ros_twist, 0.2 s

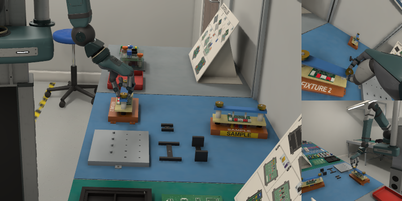R 189 426 96, -9 12 -99, 49 87 6, 8, tips 8 30 124, 17 62 126, 7 44 64. Base. Camera 1731 137 679, -91 22 -36, 23 97 4

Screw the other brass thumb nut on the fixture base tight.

twist: {linear: {x: 0.006, y: -0.003, z: -0.003}, angular: {x: 0.22, y: 0.34, z: -0.53}}
gripper: {position: 0.000}
thumb: {thumb_x: 0.007, thumb_y: 0.002, thumb_z: -0.002}
index: {index_x: 0.000, index_y: 0.000, index_z: 0.000}
middle: {middle_x: 0.000, middle_y: 0.005, middle_z: -0.004}
cmd_vel: {linear: {x: 0.000, y: 0.000}, angular: {z: 0.00}}
